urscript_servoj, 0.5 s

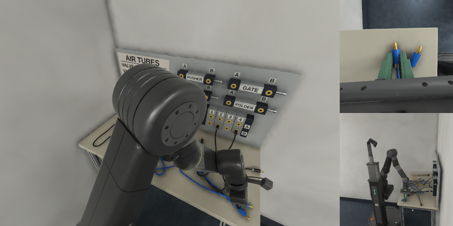R joints 115 41 99 -41 35 94, -275 -412 816, -42 -2 -91, -7 100 1, 14. Torso joints 361. Base. Head -63 37. Camera -133 -80 1417, 36 -71 -60, -89 -45 0
servoj([2.0006, 0.7096, 1.7332, -0.7100, 0.6058, 1.6438])
rq_move(224)
set_torso([0.361])
set_base([0.000, 0.000, 0.0000])
set_head([-1.1005, 0.6475])

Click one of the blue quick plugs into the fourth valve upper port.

servoj([1.9773, 0.6249, 1.6706, -0.5858, 0.6964, 1.4482])
rq_move(254)
set_base([0.000, 0.000, 0.0003])
set_head([-1.0981, 0.6479])
